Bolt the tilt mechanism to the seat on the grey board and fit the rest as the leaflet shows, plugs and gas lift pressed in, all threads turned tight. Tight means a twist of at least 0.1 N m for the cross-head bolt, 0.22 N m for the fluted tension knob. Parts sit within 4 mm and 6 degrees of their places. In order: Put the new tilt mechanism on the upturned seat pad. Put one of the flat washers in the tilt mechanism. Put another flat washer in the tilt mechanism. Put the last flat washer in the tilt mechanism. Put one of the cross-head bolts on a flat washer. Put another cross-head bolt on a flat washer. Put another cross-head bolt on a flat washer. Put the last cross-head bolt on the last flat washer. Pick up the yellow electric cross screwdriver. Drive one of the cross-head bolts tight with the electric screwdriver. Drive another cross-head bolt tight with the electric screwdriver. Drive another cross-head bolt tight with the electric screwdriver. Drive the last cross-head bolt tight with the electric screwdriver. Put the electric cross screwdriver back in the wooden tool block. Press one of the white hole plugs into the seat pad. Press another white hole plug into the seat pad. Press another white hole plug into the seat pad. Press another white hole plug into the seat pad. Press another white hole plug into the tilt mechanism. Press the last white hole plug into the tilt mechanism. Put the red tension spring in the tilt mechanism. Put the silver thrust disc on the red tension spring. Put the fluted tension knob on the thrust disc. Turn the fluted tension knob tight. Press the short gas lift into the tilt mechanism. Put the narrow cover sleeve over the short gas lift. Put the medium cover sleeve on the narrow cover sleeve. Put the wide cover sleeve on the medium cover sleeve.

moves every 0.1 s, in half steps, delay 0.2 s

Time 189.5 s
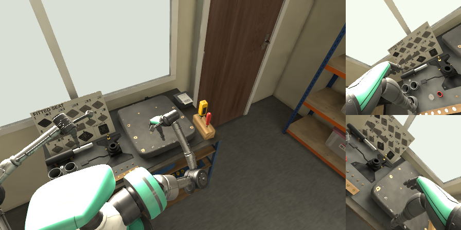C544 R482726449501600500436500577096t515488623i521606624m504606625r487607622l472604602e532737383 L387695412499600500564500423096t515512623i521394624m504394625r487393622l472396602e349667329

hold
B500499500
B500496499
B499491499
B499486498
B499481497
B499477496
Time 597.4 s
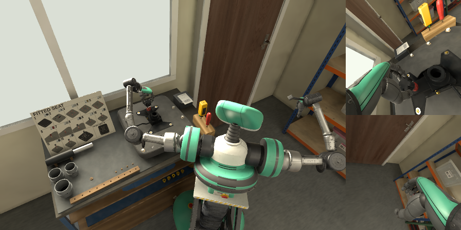C544 R701724492515599500535495594055t515512625i521582626m504582626r487583622l472585609e704724401 L462740529499600501420500440034t518479624i524429626m505432625r490457556l478458551e450728443

Lt492473491m502511496
Lt495474492m501510496
Lt496487497i499507498m501505498
Lt499500500i499500500m499500500
Lt500501500i500499500m500499500
Lt499502500i500499500m500498500
Lt499502500i500498500m500498500
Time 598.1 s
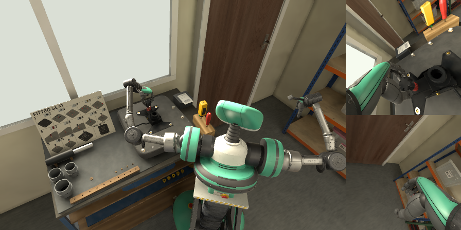C544 R701724492515599500535495594055t515512625i521582626m504582626r487583622l472585609e704724401 L462740529499600501420500440038t519482625i525426626m505430625r490457556l478458551e450728443

L501498498t499503500i500497500m500496500
Lt498506500i499493500m501490501r500501502l500501501
Lt498504500i499495500m502489500r500502506l501502505
L500492500t498502500m502493500r500502504l500501504
L500480500t498500500m501499500r500501507l500501503
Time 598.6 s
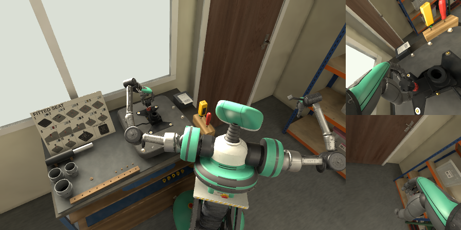C544 R701724492515599500535495594055t515512625i521582626m504582626r487583622l472585609e704724401 L462739529499600501420500440051t517487625i524420626m506420625r490458559l478460554e450728443

L500472500r500501505l501502503
L498472499t499499500r500501505l501502503
L500480500r500500502
Lr500500501l500500502
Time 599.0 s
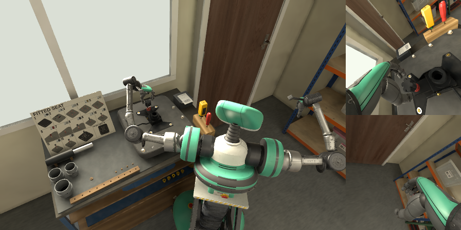C544 R701724492515599500535495594055t515512625i521582626m504582626r487583622l472585609e704724401 L462734529499600501420500440051t515486625i524420626m506421625r490460565l479462557e451726445

hold
Ll500499501
Ll500499501
Lt500501500i500499500
Lt500507501i499492501m500495501r500500504l501500502
Lt500517501i498483501m499486501r499497529l502504514
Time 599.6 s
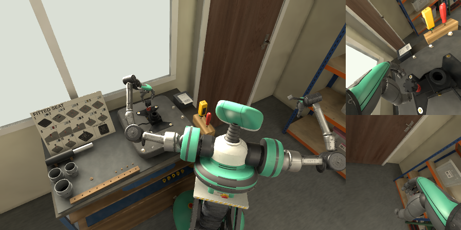C544 R701724492515599500535495594055t515512625i521582626m504582626r487583622l472585609e704724401 L462733529499600501420500440051t515486625i524420626m506421625r490460566l478461559e451726445

Lt500523499i497478499m498478500r497470552l499488540
Lt500519497i498485498m498479499r497443550l494456546
Li499491498m499486499r498443527l491434527
Lm499494499r500460504l493449505
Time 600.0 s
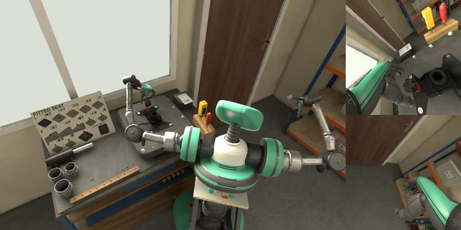C544 R701724492515599500535495594055t515512625i521582626m504582626r487583622l472585609e704724401 L462733529499600501420500440094t515508624i521398625m505400626r487435618l478451600e451726445

Lr500482498l499477495
Ll501492496
R500498500 L499498497r500497499l501495497
R499486497e500492500 L497484496e498480492
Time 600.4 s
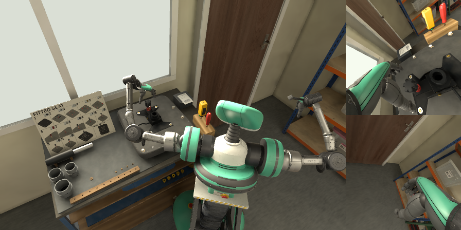C544 R701724492515599500535495594055t515512625i521582626m504582626r487583622l472585609e704724401 L462733529499600501420500440096t515512623i521395624m504394625r487394622l472400604e451726445

R498466495503500499500e498476499 L497466496503500499500e497452485
R498450495e497460496 L500452496e496432482
R499452497e496454500 L500452496e497428485
R501464503e497460501 L502462501499500502500e497434489
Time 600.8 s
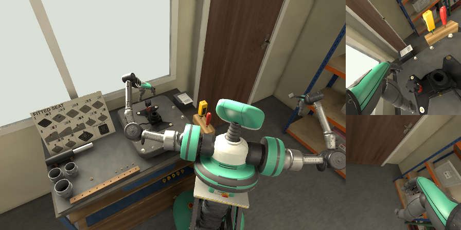C544 R701717491515599501535494594055t515512625i521582626m504582626r487583622l472585609e703720402 L462727529499600502420501440096t515512623i521394624m504394625r487394621l472396602e450718443

R501484507497500501500e499472502 L502482505e501454494
R501500507e501490503 L502498505497500501500e504470493
L500506504
hold
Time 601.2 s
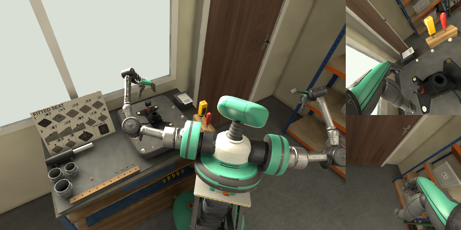C544 R701712492514599500535495594055t515512625i521582626m504582626r487583622l472585609e703714402 L462722529499600502420500440096t515512623i521394624m504394625r487393621l472396602e450707441

hold
hold
hold
B498501505
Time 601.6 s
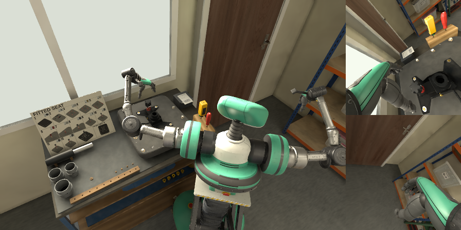C544 R701712492514599500535495594055t515512625i521582626m504582626r487583622l472585609e703714402 L462722529499600501420500440096t515512623i521394624m504394625r487393621l472396602e450706441

B492505518
B484510536
B476513551
B471515561
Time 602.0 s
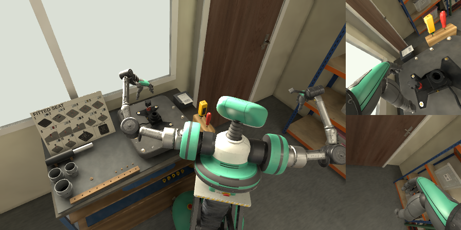C544 R694713497514599500530496595055t515512625i521582626m504582626r487583622l472585609e699714406 L453722521498600500423499436096t515512623i521394624m504394625r487393621l472396602e445706432

B470516564
B472516562
B475513555
B481510542
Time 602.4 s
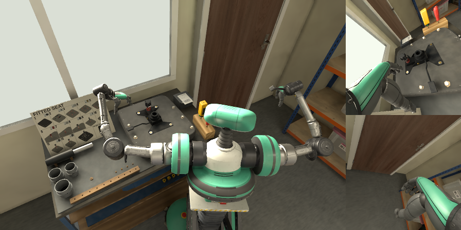C544 R663712505514599503512495599055t515512625i521582626m504582626r487583622l472585609e686714419 L421722485499600501436500423096t515512623i521394624m504394625r487393621l472396602e431706397

B489506525
B496503512
B500504513
B500510526
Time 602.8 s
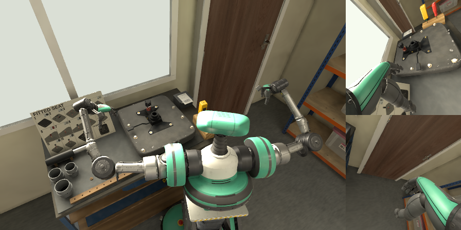C544 R648712508514599505503495600055t515512625i521582626m504582626r487583622l472585609e679714424 L410722466499600501444500417096t515512623i521394624m504394625r487393621l472396602e427706379

B498516542
B496520555
B496523564
B496525569
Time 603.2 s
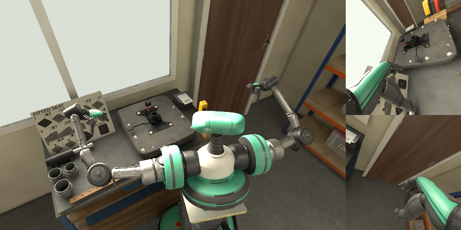C544 R627712517513599506491495600055t515512625i521582626m504582626r487583622l472585609e667714436 L394722448499600500453500412096t515512623i521394624m504394625r487393621l472396602e422706363

B496524569
B496523566
B497521559
B497517549
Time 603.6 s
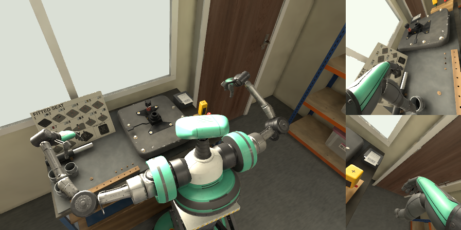C544 R586712525512599508471495596055t515512625i521582626m504582626r487583622l472585609e641714454 L372722410499600500472500404096t515512623i521394624m504394625r487393621l472396602e417706333

B498512535
B499506519
hold
hold
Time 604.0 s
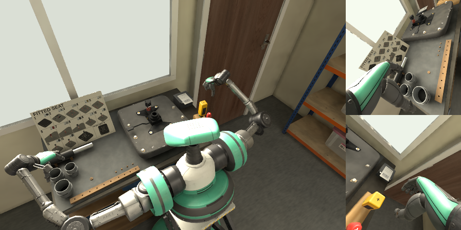C544 R563712525511599510461495592055t515512625i521582626m504582626r487583622l472585609e626714462 L364723387499600500483500401096t515512623i521394624m504394625r487393621l472396602e417706316

hold
hold
hold
hold
